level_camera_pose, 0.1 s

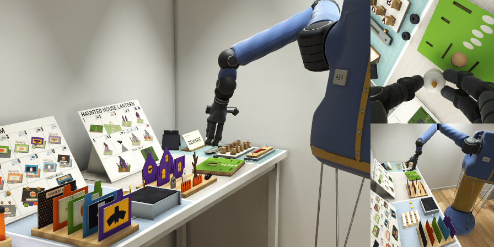R 101 440 2262, -22 89 40, 9 43 -90, 29, tips 0 -25 176, 15 27 178, -15 25 178. Base. Camera 551, 0 17 99, 100 0 0
R525610815478589540509543410029t500500500i500500500m500500500 B500500500

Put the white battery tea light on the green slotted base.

R527613813484595528524531408014t500509497i500492498m500493498
